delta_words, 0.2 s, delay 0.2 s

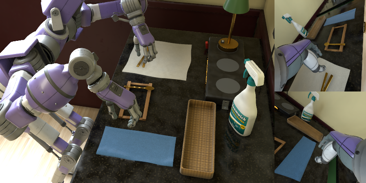R -43 726 704, 0 100 0, 97 0 -22, 38, tips 15 21 124, 21 73 125, 4 73 125, -12 74 122. L 22 825 1152, 0 100 0, -57 0 82, 40, tips 15 -19 124, 21 -75 126, 4 -74 125, -13 -75 121. Base. Camera 909, 0 66 75, 100 0 0

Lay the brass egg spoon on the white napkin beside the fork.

R close 1t500500500i500500500m500499499r500500500 L left 12 near 63 cw 22 close 1t500500501i500500500m500500500r500500500
